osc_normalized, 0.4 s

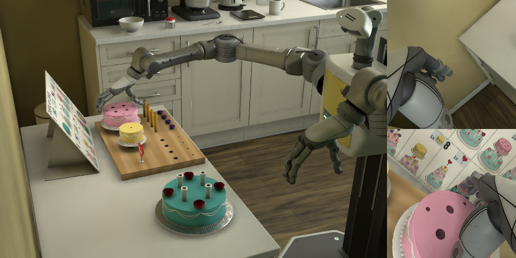R 823 -470 108, 0 0 -100, 99 16 0, 104, tips 6 -38 115, 25 142 112, 7 142 113, -11 143 108. L 463 499 344, 1 0 -100, -100 0 -1, 104, tips 9 10 133, 25 -112 135, 6 -113 135, -11 -113 131. Base. Camera 956 1390 947, -20 -87 -45, -97 23 -1

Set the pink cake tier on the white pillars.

[0.001, 0.000, -0.007, 0.000, 0.000, 0.000, -0.99, 0.000, 0.000, 0.000, 0.000, 0.000, 0.000, 0.000, 0.000, 0.000, 0.000, 0.000, 0.000, 0.000, 0.000, 0.000, 0.000, 0.000, 0.000, -1.00, 0.000, 0.000, 0.000, 0.000, 0.000, 0.000, 0.000, 0.000, 0.000, 0.000, 0.000, 0.000, 0.000, 0.000, 0.000]
